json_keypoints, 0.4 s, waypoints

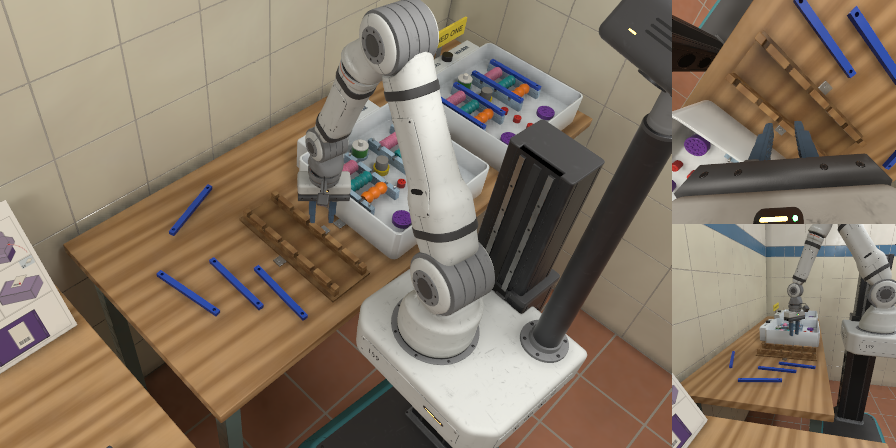R 16 -382 118, 0 1 -100, 80 -60 -1, 30. Base. Camera 712 370 1255, -47 -47 -75, -76 65 7
{"arm": {"points": [16.1, -382.7, 237.8, -3.9, -366.7, 118.0, 35.6, -396.7, 117.7]}, "base": [0.0, 0.0, 0.000]}

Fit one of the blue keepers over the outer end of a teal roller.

{"arm": {"points": [120.4, -368.3, 220.2, 96.2, -363.2, 100.2, 145.0, -372.3, 100.2]}, "base": [0.2, 0.0, 0.000]}
